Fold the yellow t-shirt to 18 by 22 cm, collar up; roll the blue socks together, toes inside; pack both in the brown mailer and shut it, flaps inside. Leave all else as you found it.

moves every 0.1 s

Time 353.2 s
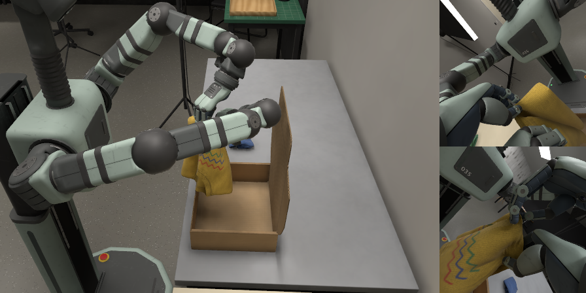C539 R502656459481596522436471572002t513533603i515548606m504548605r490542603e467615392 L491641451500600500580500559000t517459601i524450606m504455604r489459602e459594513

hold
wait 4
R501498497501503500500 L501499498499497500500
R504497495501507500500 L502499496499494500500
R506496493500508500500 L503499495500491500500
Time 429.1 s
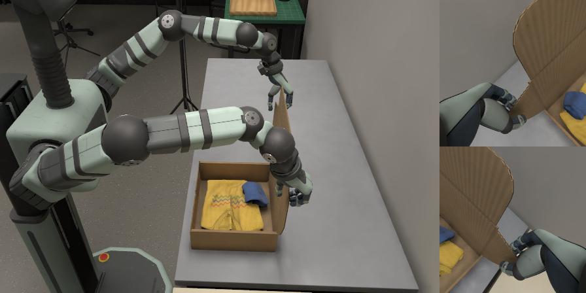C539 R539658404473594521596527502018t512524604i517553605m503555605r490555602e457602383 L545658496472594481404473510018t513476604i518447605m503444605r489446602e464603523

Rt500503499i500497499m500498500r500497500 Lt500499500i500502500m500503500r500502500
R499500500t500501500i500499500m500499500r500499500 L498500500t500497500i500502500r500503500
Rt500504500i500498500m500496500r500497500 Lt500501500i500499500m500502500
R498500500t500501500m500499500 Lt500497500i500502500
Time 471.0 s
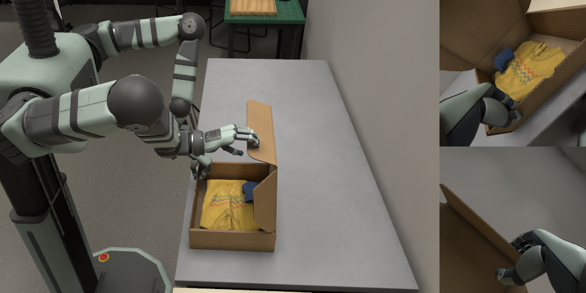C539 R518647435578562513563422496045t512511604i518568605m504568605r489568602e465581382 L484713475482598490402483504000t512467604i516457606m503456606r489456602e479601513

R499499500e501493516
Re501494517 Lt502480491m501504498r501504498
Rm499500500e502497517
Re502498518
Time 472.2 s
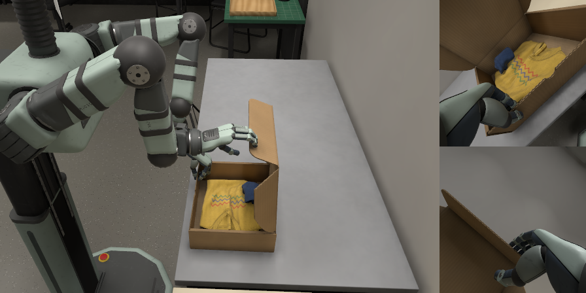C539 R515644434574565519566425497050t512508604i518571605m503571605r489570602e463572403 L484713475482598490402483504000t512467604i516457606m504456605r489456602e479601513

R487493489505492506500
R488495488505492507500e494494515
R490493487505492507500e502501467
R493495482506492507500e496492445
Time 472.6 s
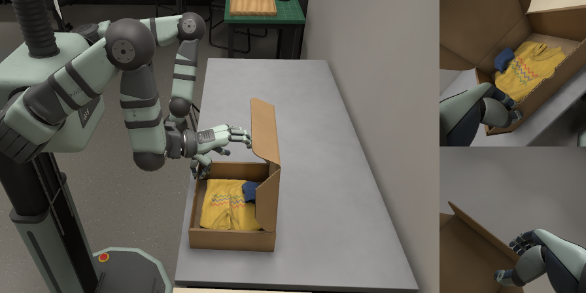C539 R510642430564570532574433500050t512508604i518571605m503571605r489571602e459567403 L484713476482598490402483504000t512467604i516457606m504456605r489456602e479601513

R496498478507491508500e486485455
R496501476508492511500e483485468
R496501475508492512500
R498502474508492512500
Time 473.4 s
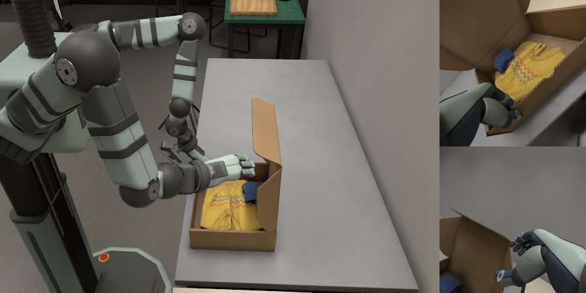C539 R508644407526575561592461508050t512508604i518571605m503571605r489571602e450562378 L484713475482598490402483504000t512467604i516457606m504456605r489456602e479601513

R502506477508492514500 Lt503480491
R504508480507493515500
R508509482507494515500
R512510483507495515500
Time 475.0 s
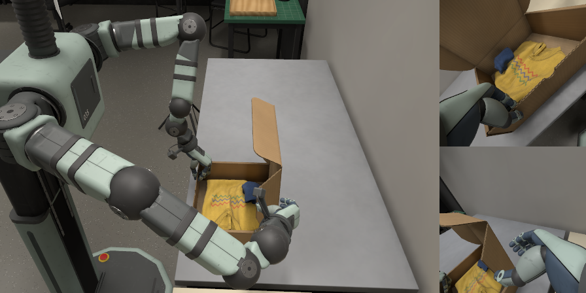C539 R531661399467547582594518528050t512508604i518571605m503571605r489571602e462615363 L484713475482598490402482504000t512467604i516457606m504456605r489456602e479601513

hold
hold
hold
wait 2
R498499503
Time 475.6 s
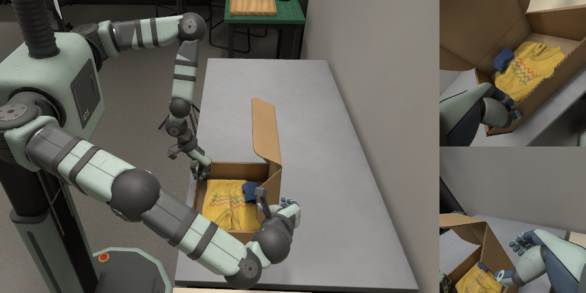C539 R532661399467546582594517528050t512508604i518571605m503571605r489571602e462616363 L484713475482598490402483504000t512467604i516457606m504456605r489456602e479601513

hold
R497499502
hold
hold
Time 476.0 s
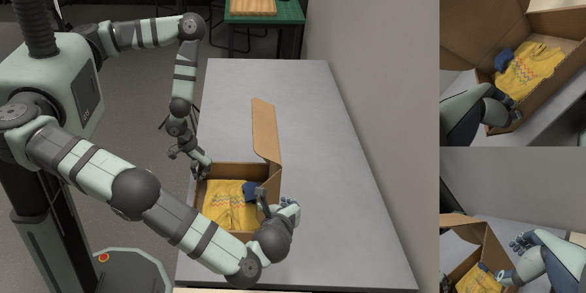C539 R532661399467547582594517528050t512508604i518571605m503571605r489571602e463615363 L484713475482598490402483504000t512467604i516457606m504456605r489456602e479601513

R499499505500499501500
R500498509500498501500
R501498511500498501500
R501498512500497501500
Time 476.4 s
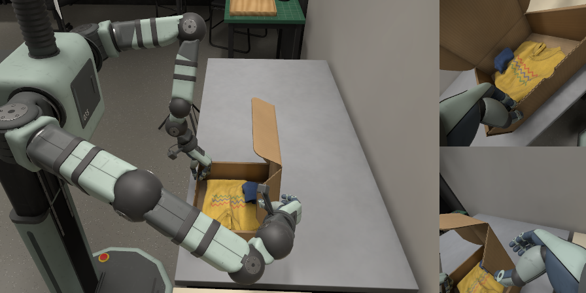C539 R532661401465546582594518530050t512508604i518571605m503571605r489571602e463617364 L484713475482598490402483504000t512467604i516457606m504456605r489456602e479601513

R501499512501497501500
R500499512501497502500
R499499512500497502500
R499499513500497501500
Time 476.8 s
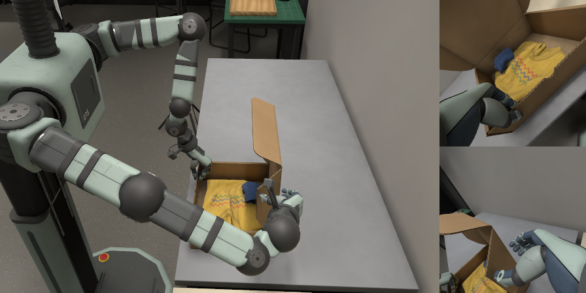C539 R533661406460544580592521534050t512508604i518571605m503571605r489571602e464621367 L484713475482598490402483504000t512467604i516457606m504456605r489456602e479601513

R499499513501497501500
R498500512501497501500
R498500512501497501500
R498500512500498501500t501500500
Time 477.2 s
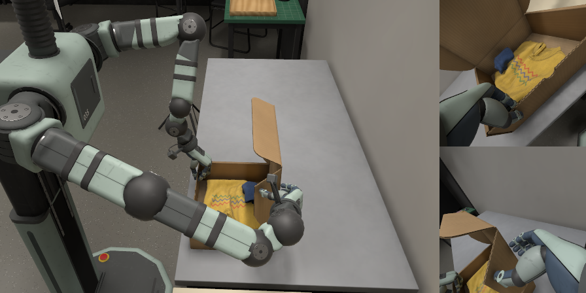C539 R534661411455542579589522540051t512508604i518571605m503571605r489571602e465624370 L484713475482598490402483504000t512467604i516457606m504456605r489456602e479601513

R498501511500498501500
R498500510
R496500508
R494499505t501501501i500499500
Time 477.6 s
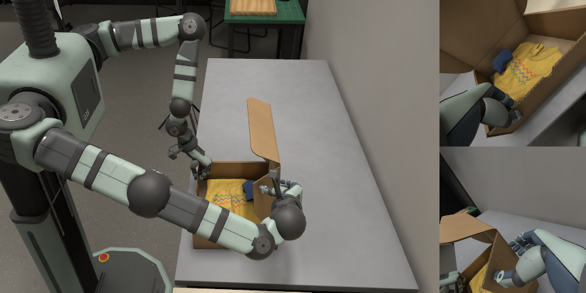C539 R534662414453541578588523541051t512507604i518571605m503571605r489571602e466624372 L484713475482598490402483504000t512467604i516457606m504456605r489456602e479601513

R492499504500500499500e500501501
R491499503t502502501
R490499504500500498500
R489499503500499497500t501503500i500498500m501499500r500498500
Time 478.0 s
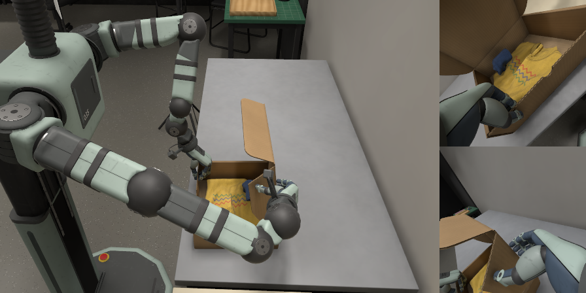C539 R531662415454542578589521541051t512508605i518571605m503571605r489571602e466622371 L484713475482598490402482503000t512467604i516457606m504456605r489457602e479601513

R488499504500499497500t501506499i500496500m501497499r500494500
R488500503500500497500
R487500503500500496500m500498500e501479498
R487500502500500496500e500478497
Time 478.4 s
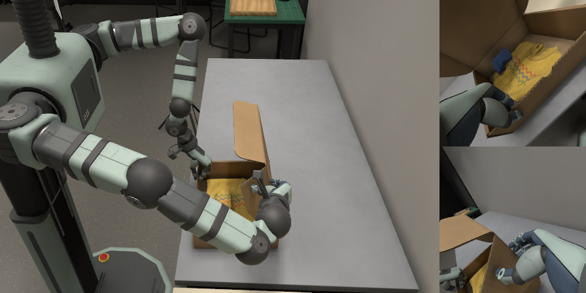C539 R527663416456545578589516542044t512512604i517568605m504570605r489565602e467614370 L484713475482598490402482503000t512467604i516457606m504456605r489457602e479601513

R487500502500500496500
R487501502499500496500 Lt503479491i500511496r501502499
R487501502499500495500t500499500
R487502503500500495500t501497500i500501500
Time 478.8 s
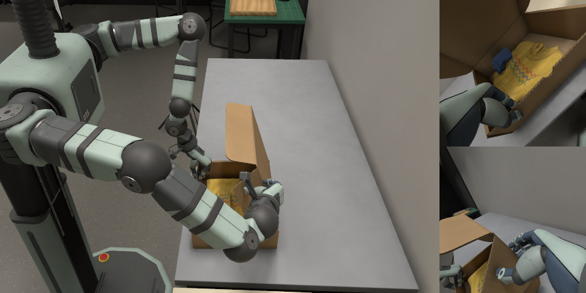C539 R523663415459548577591510541044t512513604i517568605m503570605r489565602e466605370 L483713475482598490402482504000t512468604i517457606m504456605r490456602e479601513

R488503504500500496500m500500501
R488503503500499496500t501497500
R489502503500499496500t501501500i500497500m500497500r500497500e497494497
R489502503500500496500i500497500e498494498
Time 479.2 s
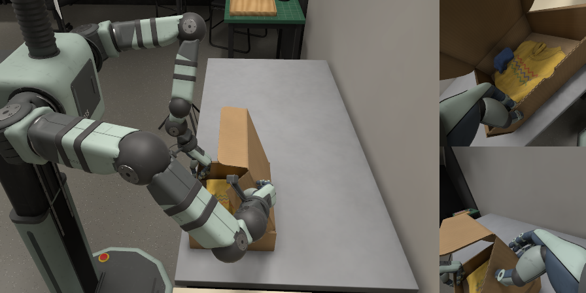C539 R519665416462551577591505541047t512510604i517568605m503570606r489565602e466601370 L483713475482598490402482504000t512468604i517458605m504456605r490456602e479601513

R489502503500500496500t501501500i500498500
R490503504499499497500
R491503505499499497500
R491504505500499498500
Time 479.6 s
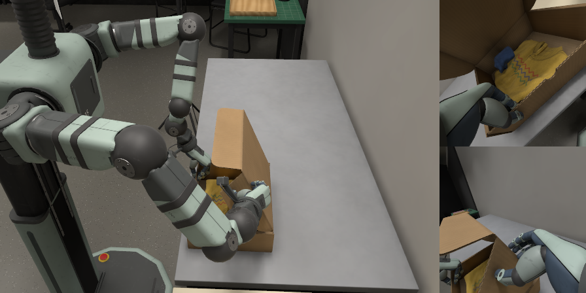C539 R516666415466554577591499541044t513510604i517566605m503568605r489563602e465597370 L483713475482598491402482504000t512468605i517458605m504456605r490456602e479601513

R492504505500499498500
R492503505
Rt500498500i500504500m500503500r501510501
Ri500505500m500504500r501511501
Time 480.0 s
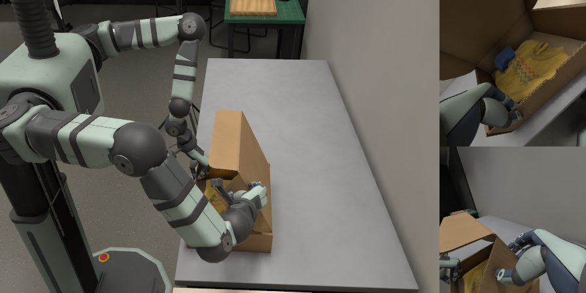C539 R514667415468555577592497540045t513510604i517567605m503568605r489563601e465596370 L483713475482598491402482504000t512468605i517458605m504457605r490456602e479601513

Ri500506500m500504500r501513501
Rr501510500
Lt505478490i500509496r500502499
Ri500499500m500496500
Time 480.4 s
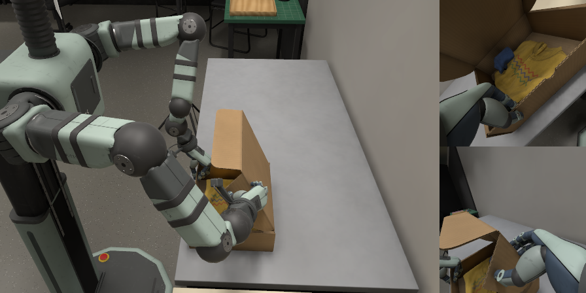C539 R514667415468555577592497540054t513509604i518574605m503576605r490572602e465596371 L483713476482598491402482503000t512468605i517458605m504457605r490456602e479601513

R497501505501498500500i500498500m500495500
Ri500497500m500493500
Ri500496500m500492500
Ri500495500r500505501
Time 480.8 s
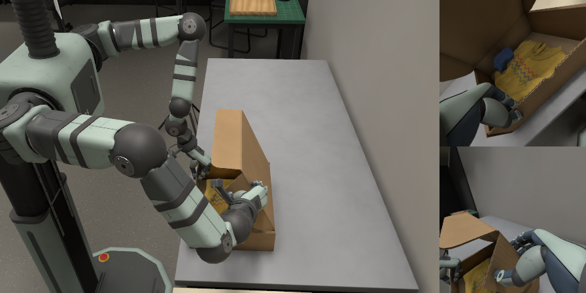C539 R515667415468555577591497540054t513508604i518574605m504575605r490572602e465597370 L483713476482598491402482504000t512468604i517458605m504456605r489456602e479601513

Rm500491499
Ri500495500m500490499
hold
Ri500495500m500490499
Rm500490499
Rm500490499r500508500
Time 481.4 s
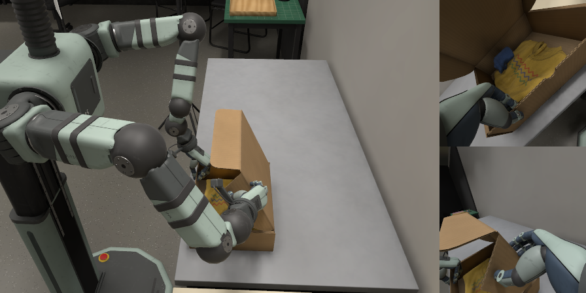C539 R515667415468555577591496540051t513508604i518571605m504573605r490569602e465597370 L483713476482598491402482504000t512468604i517458605m504456605r489456602e479601513

Rm500489499
Rr500509500
Ri500496501r500510500 Li500508496r500501499
R496502505m499489499
R496503505501497500500r500511500
R496504506503496498500m499489499e500514496 Li499507498
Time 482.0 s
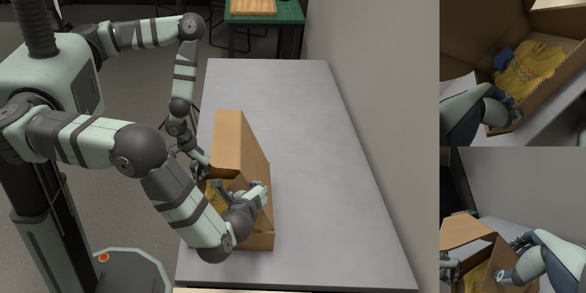C539 R515667415468555577591496541050t513508604i518570606m503572605r490569602e465597370 L483713476482598491402482504000t513468604i519458605m504456605r489456601e479601513

R496505507504496497500r500512500e498516492
R496506508504495497500i499496499m500488498e500521493
R496506509504494497500i499496499r500513500e500523494
R496507508504495497500r500514500e501525494
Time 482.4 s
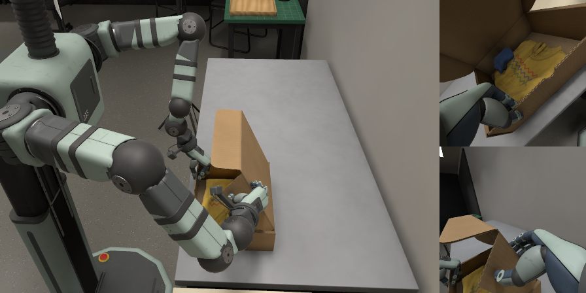C539 R515668416468552579589489543050t513508604i518571606m503572605r489568602e464603366 L483713476482598491402482504000t512468604i519458606m504456605r489456601e479601513

R495509508504496498500e500524495
R495509508502496499500r500516501e501520498
R495510507501496500500e501517499
R495511508m499488499r499517501e501516499
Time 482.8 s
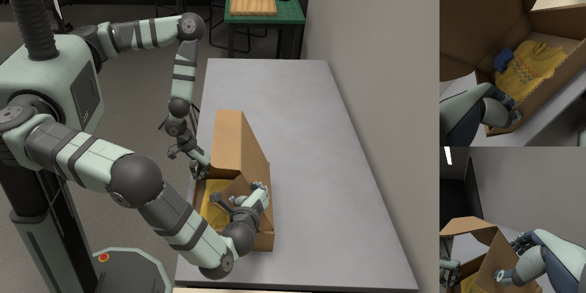C539 R516669416469551580587482545049t513508604i517571605m504570605r490572602e464609364 L483713476482598491402482503000t512468604i519458606m504456605r489456601e478601514

R498508505i500499500r500498500e500513498
R497507502500498501500i500503500m500496500r500491500e498511498
Rm500496500r500490500 Lt506477490i498506497r500501500
R496505502500499501500t500502501m500497500r500493500
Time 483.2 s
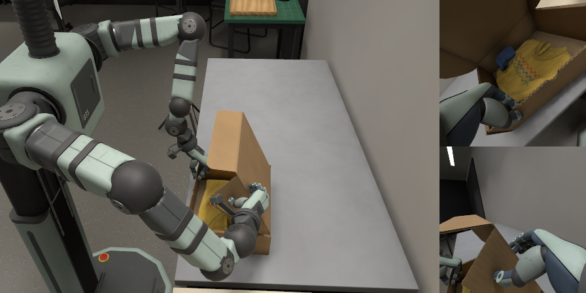C539 R516671417467550580586482547048t513507604i517569605m503566604r490575603e463612363 L483713476482598491402482504000t512468604i519458605m504456605r489455602e479601513

Rm500498500
Rm499499501
Rt499502500m499499500 Li499507497
Rm499500501
hold
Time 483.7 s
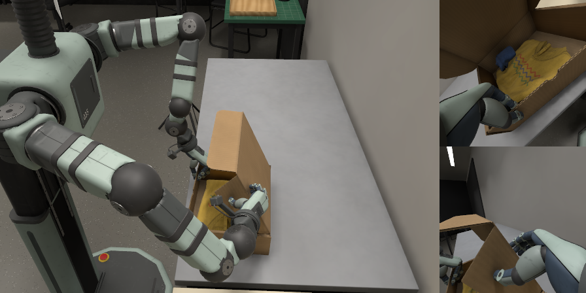C539 R515672417467550580586482547048t513508605i517570605m503568605r490571603e463613363 L483713476482598491402482504000t512468604i517459605m504456605r489455602e479601513

Rm500500501
hold
Rm501500500
hold
R499501503m500500499
R500499502i501500500
R502498502m500501500
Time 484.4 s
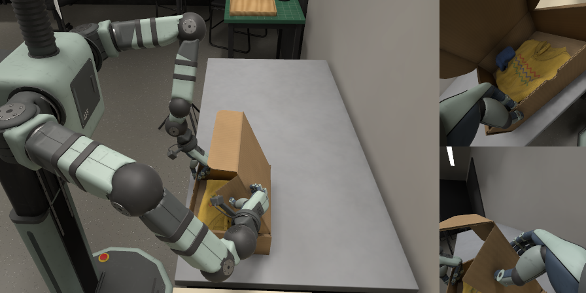C539 R516672417466549580586482547049t512509605i517571605m503570605r490571603e463613363 L483713476482598491402482504000t512468604i517458605m504456605r489455602e479601513

R504498502
R504498502
R503497501
R502498501
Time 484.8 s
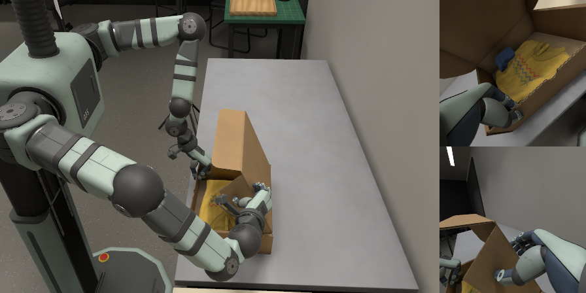C539 R518671417466549580586483547049t512509605i518571605m503570605r490571603e463614364 L484713475482598490402482503000t512468604i517458605m504456605r489455602e479601513

Rt501500500
R499499501
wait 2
Rt501499500 Lt504483493i500505498m500502499
R499499501500501501500 L499499501t501495499i500501500m500501500r500501500
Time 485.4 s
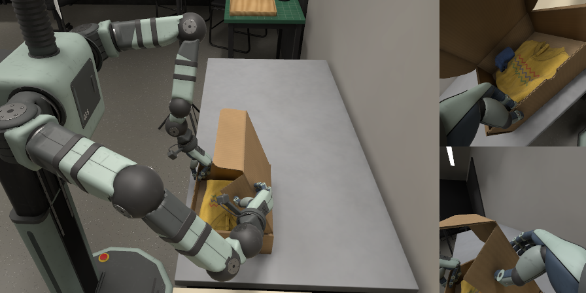C539 R518671417466550580586483547049t512509604i518571605m503570605r490571603e463614364 L484713475482598490402482503000t512468604i517458605m504456605r489455602e479601513

R500498501500501503500 L499498501t500501500i500499500m500499500r500499500
R500497501500501504500 L499496500
R500497501500502504500 L499493500
R501497500500502505500 L499489500e498492506
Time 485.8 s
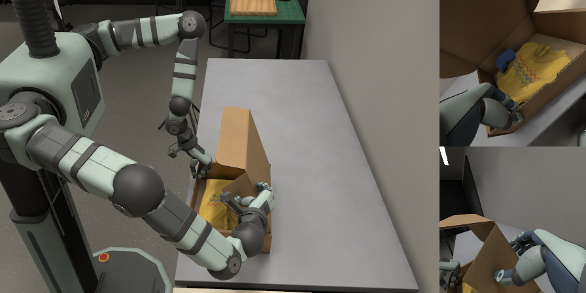C539 R519670417465547581588487546050t513508604i518571605m503570605r490571603e463614364 L484711475482598490402482503002t512472605i517459605m504455605r489455602e478600513

R501497500501502505500 L499485501499500500500t501499499i500496501m500498500r500498500
R502497501501502505500 L499482501498500500500
R502497501500502506500 L500480501497501500500t501502499i500491501m500495500r500495500
R501497500500502506500 L499480502496501500500t501500499i500492500m500499500r500499500
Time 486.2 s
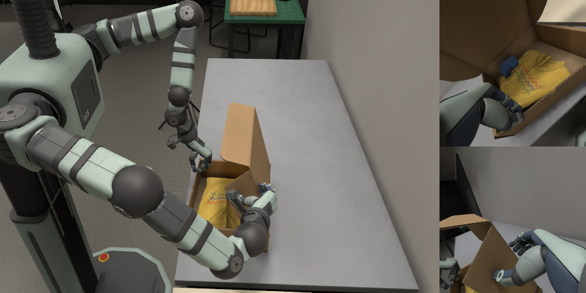C539 R521669416463543582590496543050t513508604i518571605m503570605r490571603e463614363 L484703475482598487402483505005t512472604i517456606m504452605r489451602e477594517

R501497500500502504500 L499481507493502501500t500504500i500489500m500496500r500496500
R500497501500501503500 L499482512490503501500t500501500i501493500m500499500r500499500
R500497502500501503500 L500482521488503500500t500504501i501495500m500495500r501495500
L500483528487504500500m500497500
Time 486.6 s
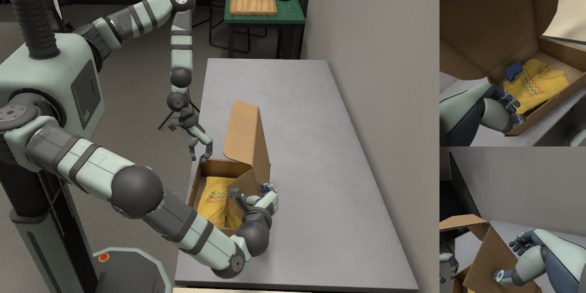C539 R521668416462541583591500541051t513507604i518571605m503570605r490571603e463614363 L484695481480594474402483512014t512475604i518447606m504449605r489448602e470590537

Rt500501500 L501484533487504500500t500506500i500496499m500494500r500494500
L502484536487504500500t500502500i500499499m500498500r500498500
L504484534486505500500t500504500i500496500m500496500r500496500
L507485531486505500500t500506500i500494500m500494500r500494500
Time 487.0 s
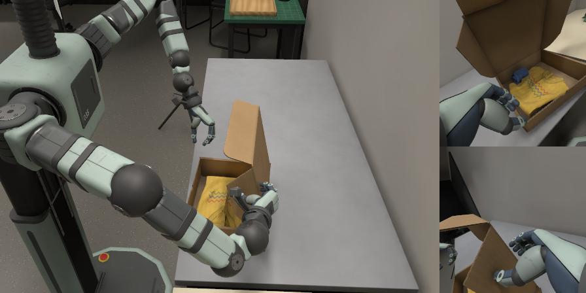C539 R521668416463541583591500541050t512508604i518571605m503570605r490571603e463614363 L486688496478587456403486522021t512479604i518445605m504445605r490443602e450591563

L512486531486504500500t500510500i500491500m500491500r500491500
R499500500500500501500 L517487532486504500500t500511500i500489500m500489500r500489500
L521487531485505500500t500511500i500489500m500489500r500489500
L524488529486505501500t500507500r500493500
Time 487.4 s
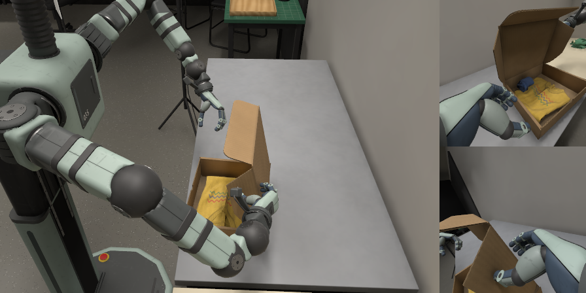C539 R521668416462541583591501541050t512508604i518571605m503570605r490571603e463614363 L493682508475578442405491529043t512489605i518434605m504434605r489432602e438596572

L527488523486504501500t500503500
L528488516486504500500
L529487508487504500500
Rt501501500 L530487502488504500500
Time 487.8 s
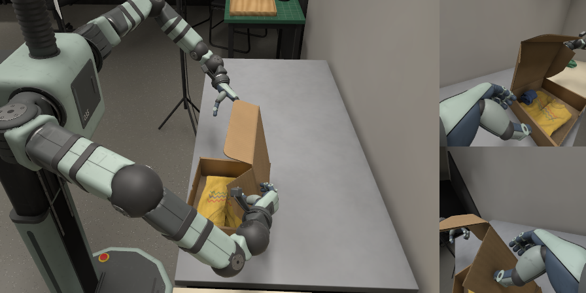C539 R521668416462541583591501541050t512508604i518571605m503570605r490571603e463614363 L506676515470564429407497537050t512492604i518430605m504430605r489429602e442601571

L531487496489504500500
L531488494489503500500
Rt500502500 L529490492490503500500
L525492491491503500500
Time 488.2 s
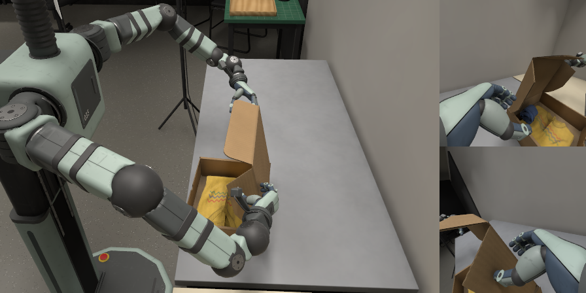C539 R522668416462541583591501541050t513508604i518571605m503570605r490571603e463614363 L519671512465552422410503542050t512492605i518430605m504430605r489429602e452611565

L520494488493502500500
L516495485495500500500
L514495482497500500500
L511496480498500500500
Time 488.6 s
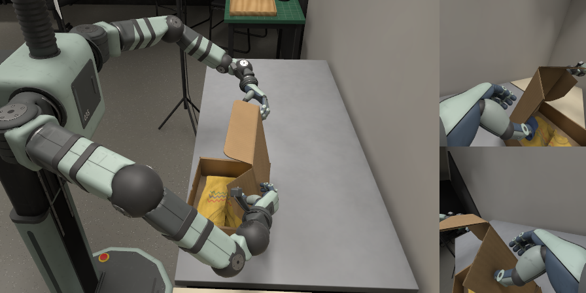C539 R521668416462541583591501541049t512509604i518571605m503570605r490571603e463614363 L528669505463545418411507544050t512492605i518430605m504430605r489429602e458619559

L509498480498500499500
Rt501501500 L507499482498501499500
L503499489
Rt501500500
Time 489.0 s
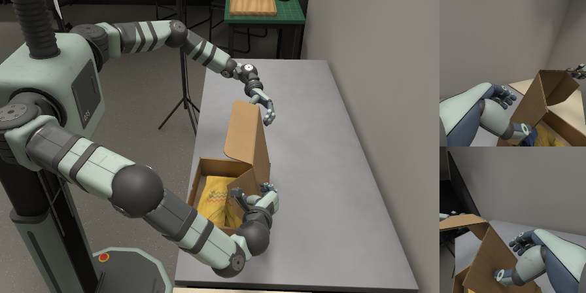C539 R522668416462541583591501541049t513509604i518571605m503570605r490571603e463614363 L531668499463543418411508545050t512492605i518430605m504430605r489429602e461622554

hold
hold
hold
hold
R499499499
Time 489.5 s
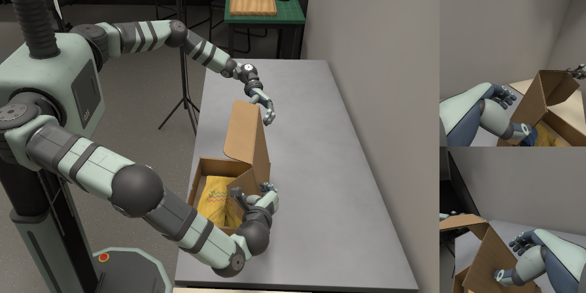C539 R522668416462541583591501541050t513508604i518571605m503570605r490571603e463614363 L531668499463543418411508545050t512492605i518430605m504430605r489429602e461621555

hold
R498499499
hold
hold
R498498500500501500500 L500499498500500501500t500498500i500502500m500502500r500502500
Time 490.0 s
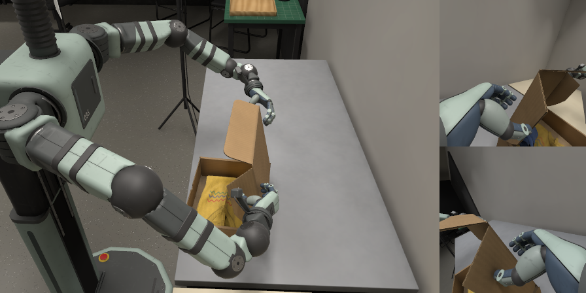C539 R522668415462541583591501541050t513508604i518571605m503570605r490571603e463614363 L531668499463543418411508545050t512492605i518430605m504430605r489429602e461621555

R497497500500502501500 L502498496500501502500t501495500i500503500m500501500
R497497500499502501500 L502498495500501502500t500498500i500501500
R498497499499502501500t500500501 L503498495500501502500t501494500i500503500m500502500
R498497499500502502500 L503498495500502503500t500501500i500499500m500501500
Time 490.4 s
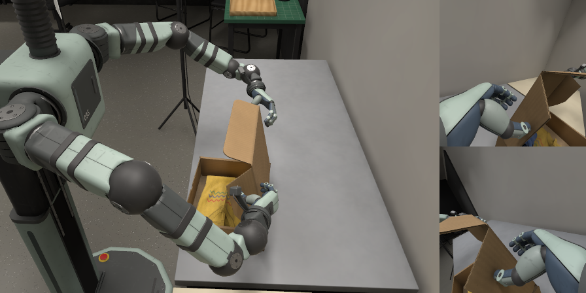C539 R521667415464541584592502539050t513508605i518571605m503570605r490571603e463611363 L532668497460542418411505546045t513489605i518432605m504431605r489431602e463622552

R498498499500503502500t500502500i500498500m500498500r500499499 L502498493500502503500t500499500i500502500m500501500r500502500
R498498499499503502500t500503499i499497500m500499500r500497499 L501498492500502503500i500501500m500502500
R498498500499503501500t501515498i499491500m500496499r500497500 L500499493
R498499500500502500500t502527494i499484498m500492498 L498499492
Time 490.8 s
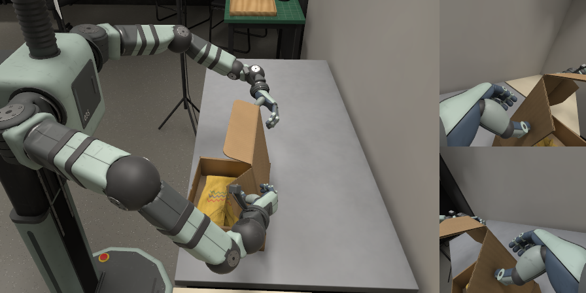C539 R521667415466540585594505535044t512512604i517567605m503569605r490569602e462608362 L534668494456540419412502548043t513488605i518433605m504433605r489433602e465624549

R498499500500502499500t500499500i500501500m500499500 L497499492
R498499500501503499500t500490501 L496499491
R498499500501503499500i501506501m500500501r500497500 L496499491t500499500i500501500m500501500r500501500
R498500500500503498500t500489501i500501500m500499500r500498500 L497499491t501496500i500503500
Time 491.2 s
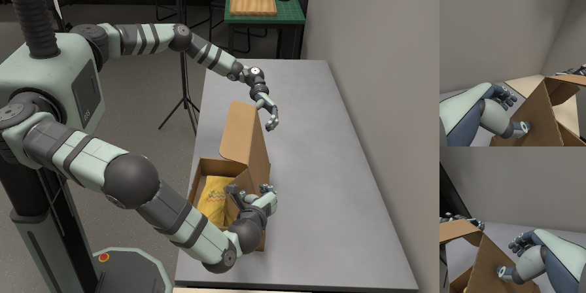C539 R521667415470540587595504531041t512513604i517566605m503567605r490567602e462606362 L533668491456540419412502548042t512488605i518433605m504434605r489433602e465622549

R498500502500503498500i500499500m500499500 L497499490t501491499i500505500m500503500
R498500505500504498500 L496499491t501499500i500501500m499500500
R498500508500504498500t500499500 L496499492i500499500
R498500508500504498500t500502500 L496499492t501503500m500499500
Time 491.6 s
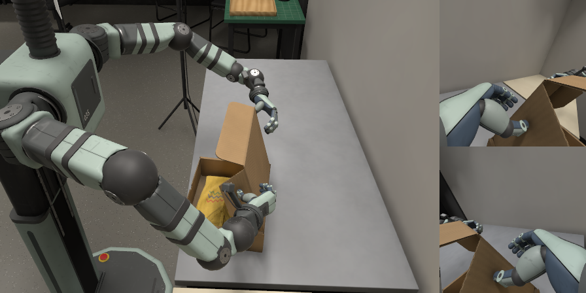C539 R521667416475541588596501527046t512507605i517565605m503566605r490566602e462604362 L532668488456540419412502548037t512485604i518436605m503435605r489434602e466621549

R497500506501504498500t501504500 L495499492
R496500506501503498500t501506500 L495500493t502501500i500499500
R496501505500502498500t501507500 L495500494
R496500505500502498500t501508500 L494500494500500499500
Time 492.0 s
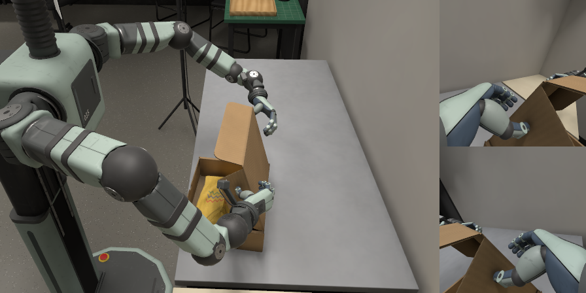C539 R521667419481541589598498522046t512507605i517565605m503566605r490566602e462603362 L531668485456540420413502549042t511489604i518435605m503434605r489434602e466620549

R496500505500502499500t501509500 L495500496t503499501
R497500504t501509500 L496499497t503498501
Rt501509499
Rt501508499 Lt504497500
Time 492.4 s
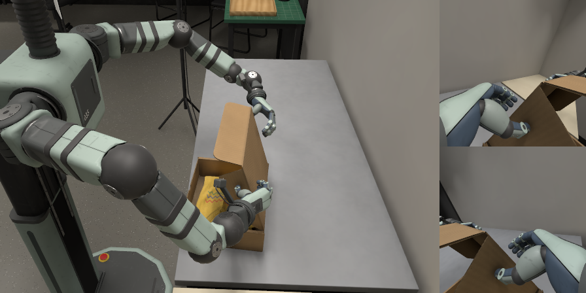C539 R520668420482541589598498521042t513511605i517565605m503566605r490566602e462602362 L530668484456541420413502549042t511489605i518434605m503434605r489434602e466620549

Rt501508499 L498500498t504497500
hold
hold
Rt500505500 Lt503498500
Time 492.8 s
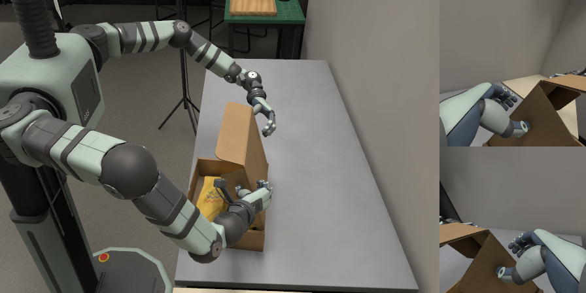C539 R520668420482541589598498521039t513514604i517565605m503566605r490566602e462602362 L530668484456541420413502549040t513487605i518434605m503434605r489434602e466620549

hold
R498500502500501499500t500504500 L497500498
R497500502500501498500 L495500498500500498500t503498500
R495501502500500497500t499503500 L494500499499500497500
